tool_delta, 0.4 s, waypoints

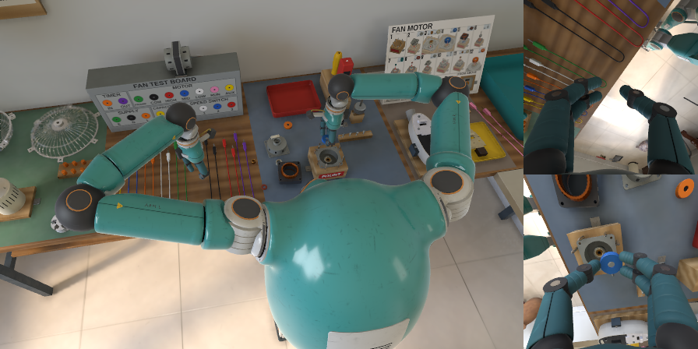R 213 922 711, -1 100 2, -5 -2 100, 26, tips 0 -23 146, 12 20 147, -12 20 147. L -199 865 545, 1 100 -2, 62 -2 -78, 25, tips 0 22 146, 12 -21 147, -12 -20 147. Base. Camera 1068, -1 85 52, 100 1 0

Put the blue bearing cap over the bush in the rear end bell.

R485471551501501487485t500505499i500497499m500496499 L500500500t500500500i500501499m500501499 B500500500
